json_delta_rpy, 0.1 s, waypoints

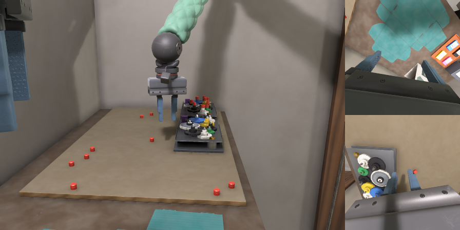R 400 -551 904, 0 0 -100, 99 -15 0, 29. L 740 -13 1093, 0 0 -100, 0 100 0, 110. Base. Camera 693 297 1153, -33 -91 -26, -94 34 0

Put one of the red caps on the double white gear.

{"right": {"position": {"x": 24.7, "y": 16.3, "z": -3.2}, "rotation": {"roll": 0.0, "pitch": -0.2, "yaw": 5.9}}, "left": {"position": {"x": -0.7, "y": 0.6, "z": 0.5}, "rotation": {"roll": -0.1, "pitch": -0.1, "yaw": 0.0}}, "base": {"forward": 0.2, "left": 0.0, "turn_left": 0.0}}
